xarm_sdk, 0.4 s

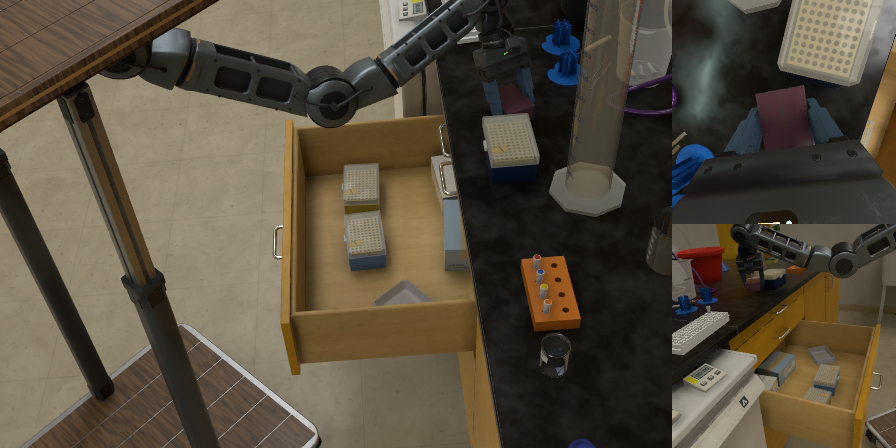R 853 -462 968, -15 -42 -89, -93 36 -1, 63. Camera -342 -1262 2118, 46 53 -72, 69 -72 -9
arm.set_servo_cartesian([853.1, -461.6, 967.8, -179.2, -26.7, -111.4])
arm.set_gripper_position(566)

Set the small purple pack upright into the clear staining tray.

arm.set_servo_cartesian([860.3, -453.4, 992.9, -176.5, -27.0, -96.9])
arm.set_gripper_position(548)
